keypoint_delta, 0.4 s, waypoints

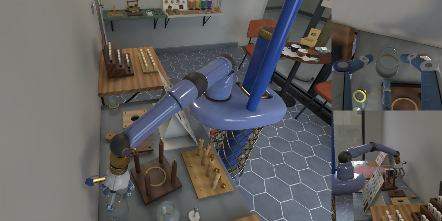R -181 705 328, -20 95 -22, 5 23 97, 66, tips 0 -41 146, 36 20 146, -35 20 147. Base. Camera 815, 1 64 77, 100 -2 0

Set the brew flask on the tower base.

R501512501498499502497498493t500502500i498499500m502499500
